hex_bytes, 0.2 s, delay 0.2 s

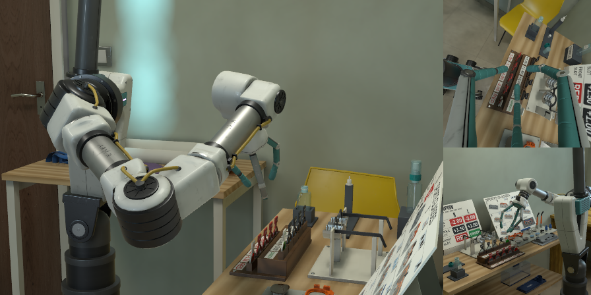R 90 370 1539, 22 78 58, 92 3 -39, 50, tips 0 -31 200, 27 16 199, -27 16 199. Camera 1348, 0 18 98, 100 0 0

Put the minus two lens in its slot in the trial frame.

7D881982F8108057F6B74800800800800800800800800800
